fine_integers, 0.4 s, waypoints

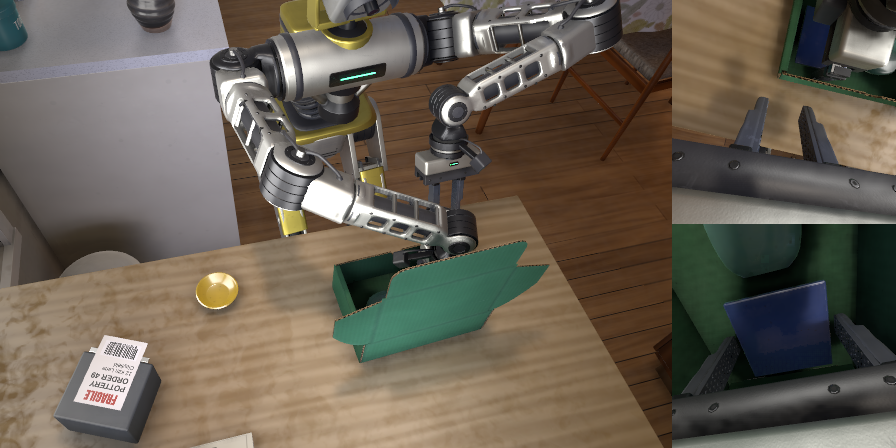R 481 30 17, 0 0 -100, -100 5 0, 102. L 365 93 122, 38 -2 -93, -6 -100 0, 34. Base. Camera 882 -389 952, -53 26 -81, 36 93 6
48080,2992,1672,-21587,22803,2,10154,36529,9251,12238,30705,-866,6038,3391,0,0,0

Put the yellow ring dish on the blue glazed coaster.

48070,2995,3505,-21588,22786,18,10154,36550,9206,12304,30675,-952,5927,3392,0,-1,-1
